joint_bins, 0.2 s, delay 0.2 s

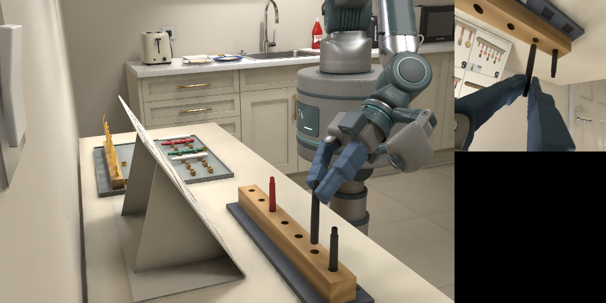R joints -67 58 88 83 -37 -42, 450 622 160, 75 24 -62, -27 96 4, 8. Torso joints 275. Base. Camera 785 1216 444, -28 -91 -30, -95 30 -4

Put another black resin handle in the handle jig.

128 133 125 125 128 132 0 128 128 128 128
